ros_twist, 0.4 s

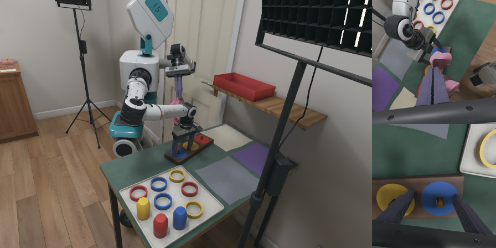R 275 -355 43, -5 8 -100, -85 -52 0, 89. L 255 -217 300, 6 -52 -85, -91 32 -26, 2. Base. Camera 148 -1281 723, 13 87 -48, 99 -10 8

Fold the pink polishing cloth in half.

right_twist: {linear: {x: -0.002, y: -0.001, z: 0.029}, angular: {x: 0.00, y: -0.01, z: -0.02}}
right_gripper: {position: 0.090}
left_twist: {linear: {x: 0.000, y: 0.000, z: 0.000}, angular: {x: 0.00, y: 0.00, z: 0.00}}
left_gripper: {position: 0.001}
cmd_vel: {linear: {x: 0.000, y: 0.000}, angular: {z: 0.000}}
